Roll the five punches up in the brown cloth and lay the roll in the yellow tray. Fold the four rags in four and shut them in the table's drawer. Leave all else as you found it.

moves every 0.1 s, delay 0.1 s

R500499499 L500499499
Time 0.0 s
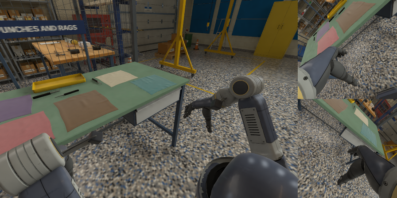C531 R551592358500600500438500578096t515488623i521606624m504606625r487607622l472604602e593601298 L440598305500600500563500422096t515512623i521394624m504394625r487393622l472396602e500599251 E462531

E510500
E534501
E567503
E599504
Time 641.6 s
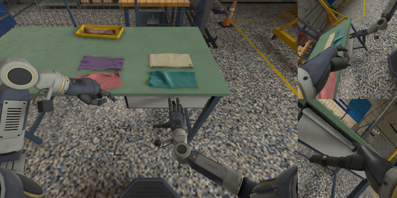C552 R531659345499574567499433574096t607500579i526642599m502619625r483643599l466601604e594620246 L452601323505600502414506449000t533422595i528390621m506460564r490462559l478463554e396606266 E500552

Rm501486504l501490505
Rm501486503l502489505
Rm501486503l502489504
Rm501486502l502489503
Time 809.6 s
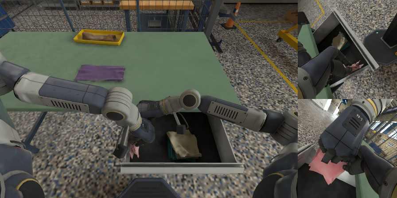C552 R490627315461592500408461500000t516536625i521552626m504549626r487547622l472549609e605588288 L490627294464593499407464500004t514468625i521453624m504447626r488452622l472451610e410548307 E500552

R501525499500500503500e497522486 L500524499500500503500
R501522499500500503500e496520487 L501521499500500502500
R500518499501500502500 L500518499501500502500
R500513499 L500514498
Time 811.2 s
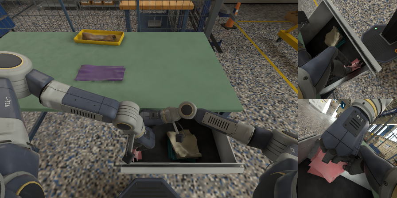C552 R490639315456590500410456500000t516536625i521552626m504549626r487547622l472549609e603599281 L490639294459591500409459500003t514468625i521453624m504447626r488453622l472451610e416554310 E500552

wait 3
R500497499 L500496499
R500494499 L500493499
R501491499 L501491499
R503491499 L504491498
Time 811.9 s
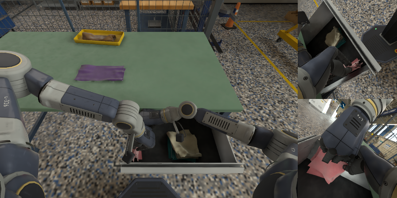C552 R490637315456590500410456500000t516536625i521552626m504549626r487547622l472549609e603598282 L490637294459591500409459500003t514468625i521453624m504447626r488452622l472451610e415552310 E500552

R507495499 L508496498
R511501499 L511502499
R512504500 L512505499
R512505500 L512505499
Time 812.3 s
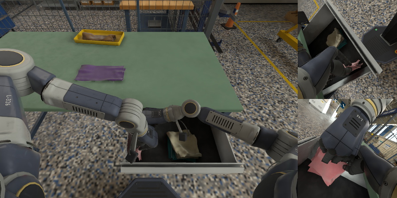C552 R494636315456590500410456500000t516536625i521552626m504549626r487547622l472549609e606598278 L494637294459591500409459500003t514468625i521453624m504447626r488452622l472451610e420554312 E500552

R512506499e505501492 L511505499
R511506499 L511506499e513503505
R510507499 L511507499501500499500
R510508499500500499500 L510508499
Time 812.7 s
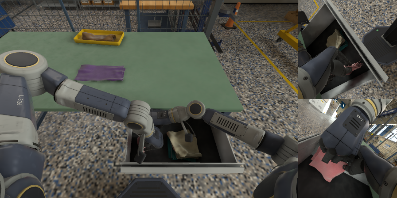C552 R499639315456590500410456500000t516536625i521552626m504549626r487547622l472549609e607599274 L498639294459591500409459500003t514468625i521453624m504447626r488452622l472451610e425556314 E500552

R510509499 L509509499
R509509499 L509508499
R508508499 L508508499500500499500
R508507499 L508508499
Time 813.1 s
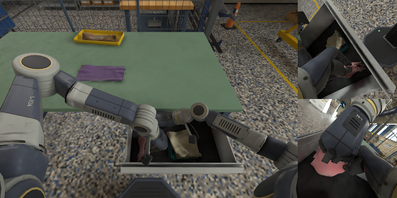C552 R503643315456590500410456500000t516536625i521552626m504549626r487547622l472549609e608601270 L503643294460592500408460500003t514468625i521453624m504447626r488452622l472451610e429559316 E500552

R506506499 L506506499
R505505500500500499500 L505504499
hold
L500501499
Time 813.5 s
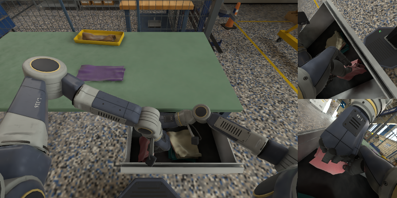C552 R506646316457590500410457500000t516536625i521552626m504549626r487547622l472549609e608601269 L506646294460592500408460500003t514468625i521453624m504447626r488452622l472451610e432561316 E500552

R500500499
hold
hold
hold
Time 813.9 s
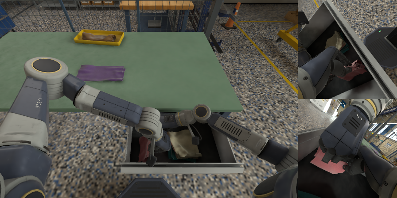C552 R506646315457590500410457500000t516536625i521552626m504549626r487547622l472549609e608601268 L505646294460592500408460500004t514468625i521453624m504447626r488452622l472451610e432561316 E500552

R501501499 L501501499
R502504499 L503504499500500499500
R504506499500500499500 L505506499
R505507499 L505507499500500499500
R507509500501500498500 L506508500500500498500
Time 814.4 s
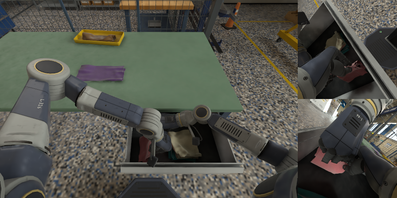C552 R508648315458591500409458500000t516536625i521552626m504549626r487547622l472549609e608602267 L507648294461592500408461500003t514468625i521453624m504447626r488453622l472451610e433564316 E500552

R507510500 L507509499e505505501
R507509499500500498500 L507510499e508506501
R507509499 L507510499501500499500e506506501
R507509499500500498500 L507509499501500498500
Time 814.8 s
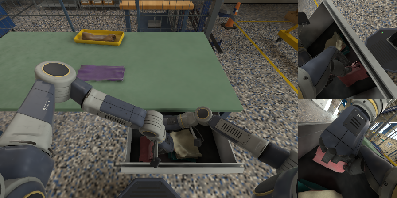C552 R511652316460592500408460500000t516536625i521552626m504549626r487547622l472549609e609602265 L511652294463593500407463500003t514468625i521453624m504447626r488453622l472451610e436566317 E500552

R506509499e501499500 L506509499500500498500
R506510500500500498500 L506510499500500498500
R506510499500500498500 L506510499500500498500
R506510499500500498500 L506510499500499497500
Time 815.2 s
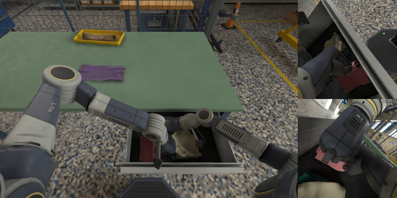C552 R514657315462593500407462500000t516536625i521552626m504549626r487547622l472549609e609602265 L514657294466594500406466500003t514468625i521453624m504447626r488453622l472451610e438570316 E500552

R506510499500500498500 L505510499
R505510499500499498500 L505510499500500498500
R505510499500500498500 L506510499500501498500
R505509500500500498500 L505509500500500498500
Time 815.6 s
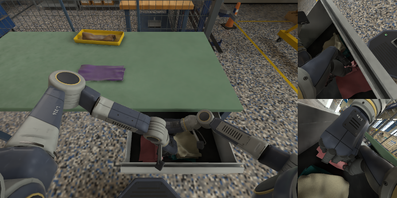C552 R517661315465594500406465500000t516536625i521552626m504549626r487547622l472549609e609603264 L517662294468595500405468500004t514468625i521453624m504447626r488453622l472451610e439574316 E500552

R505508500501500498500 L504508500501500498500
R504507499 L504507499501500498500
R503506499500500499500 L503505499
L501502499
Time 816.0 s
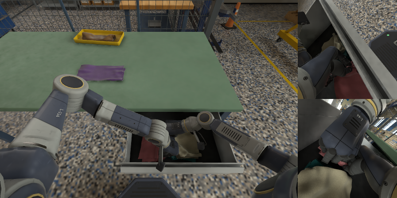C552 R519664316467594500406467500000t516536625i521552626m504549626r487547622l472549609e608604263 L519665294471596500404471500004t514468625i521453624m504447626r488453622l472451610e440577315 E500552

L500501499
hold
hold
Rt500512496
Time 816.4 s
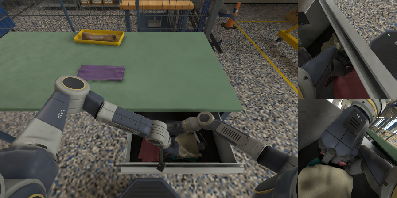C552 R519665316467594500406467500000t516535625i521552626m504549626r487547622l472549609e608604263 L519665294471596500404471500004t514468625i521453624m504447626r488453622l472451610e440577315 E500552

Rt500507497i500498499m500501499r500505500l499505501 Lt502489497i500499500m500501498r499495501l499495500
Rt500498499i500510501m500511500r500510500l499512501 Lt501499498i500488502m500492499r500490500l499488501
Rt499491500i500514501m500520502r499519500l500517500 Lt501505499i500481501m500486500r499481500l499481501
Rt499489500i500515499m500516500r500516501 Lt501507499i500481501m500488499r500486500l500486500
Rr500511500 Li500486499r501492500l501493499
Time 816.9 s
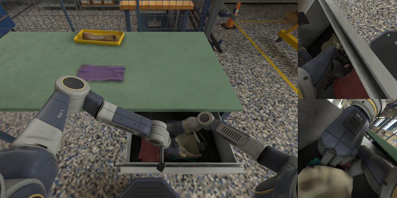C552 R519665316467594500406467500021t515529624i521564626m504566627r487564622l472565610e608604263 L519665294471596500404471500020t515472624i521438626m504435626r487436622l471434610e440577315 E500552

Ri500504499l501506500 Lt500503500i500494499r501495500l501495499
Ri500501500l501504500 Lm500499500l501497499
hold
Ri500499500
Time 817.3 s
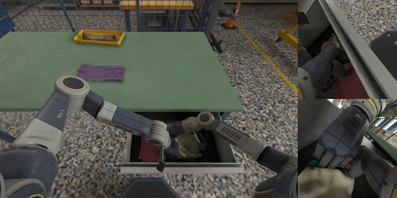C552 R519665316467594500406467500028t515525624i521568625m504568625r487568622l473570609e608604263 L519665294471596500404471500027t515475624i521432625m504432625r488431622l472430609e440577315 E500552

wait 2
R501494499 L501494499e501493502
R503488499 L502487499
R503483499500500499500e508487505 L502482499500500499500
R501480499500500497500 L501480499500500498500
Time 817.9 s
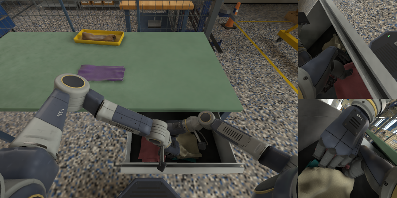C552 R520662316467594500406467500028t515525624i521568625m504568625r487568622l473570609e610601264 L520662294471596500404471500027t515475624i521432625m504432625r488431622l472430609e440574316 E500552

R499478499500500496500 L499478499500500496500
R497477500500500495500 L497478499500500495500
R497477500500500494500 L496478499500500494500
R497477499500500494500 L496478499500500494500e483489499
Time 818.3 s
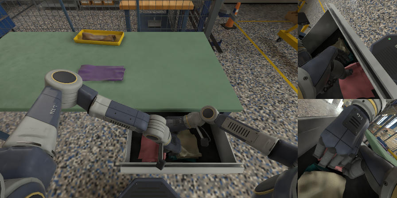C552 R520651316475597500403475500028t515525624i521568625m504568625r487568622l473570609e614593269 L520651294478598500402478500027t515475624i521432625m504432625r488431622l472430609e434570316 E500552

R497477499500500495500 L496478498500500494500
R496478499500500495500e503477517 L496478498500500495500
R497482500500500495500 L497481499500500496500
R498486500500500496500 L498486499500500496500
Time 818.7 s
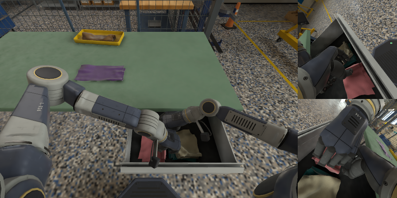C552 R519642316483598500402483500028t515525624i521568625m504568625r487568622l473570609e616583276 L519642294486599501401486500027t515475624i521432625m504432625r488431622l472430609e428566315 E500552

R499492499 L498493499
L499497499
hold
hold
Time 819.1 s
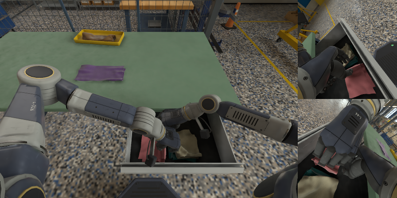C552 R519640316484599500401484500028t515525624i521568625m504568625r487568622l473570609e616581277 L518640294488599500401488500027t515475624i521432625m504432625r488431622l472430609e426566314 E500552

R498492500500500499500t500495500i500505500m500505500r500505500l500505500 L497491499500500499500t500504500i500495500m500495500r500496500l500495500
R497483500500500497500t500491500i500510500m500509500r500509500l500509500 L494482500500500497500t500509500i500491500m500491500r500491500l500491500
R496475500501500496500 L491474500500500496500
R495471501501500496500i500505500e499475515 L490469499500500496500l500495500e479482493
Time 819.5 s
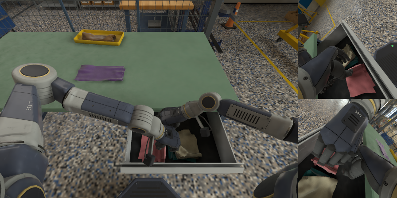C552 R518636316487599500401487500040t515519624i521574625m504574625r487575622l473577610e616577280 L517635294491600500400491500039t515480624i521426625m504426625r488425622l472424609e421562313 E500552

R495468501500500496500e496473517 L489465500500500495500e477479491
R495467502500500495500e496472516 L488464501500500495500
R495466504500500495500e495473515 L485465505500500495500
R497467509500500495500e492476515 L483468510499500495500
